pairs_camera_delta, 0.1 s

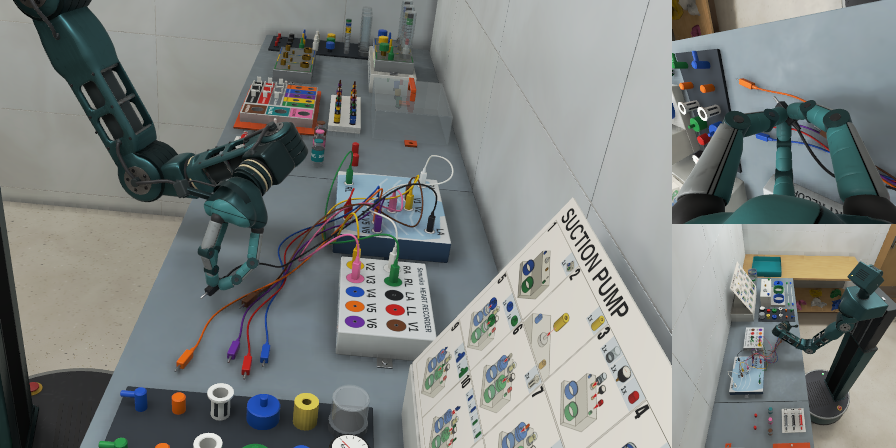R -187 86 1130, -29 96 3, 47 12 87, 4, tips 0 -4 149, 11 6 151, -12 7 151. Base. Camera 705, 9 -87 -48

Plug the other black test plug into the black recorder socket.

position x=+40 y=-15 z=-4 rotation rx=+1.8 ry=+2.2 rz=-8.8 grip=-4 thumb thumb_x=+0 thumb_y=+6 thumb_z=-3 index index_x=-23 index_y=-10 index_z=-15 middle middle_x=+22 middle_y=-9 middle_z=-14 | base forward=+0 left=+0 turn_left=+0.0
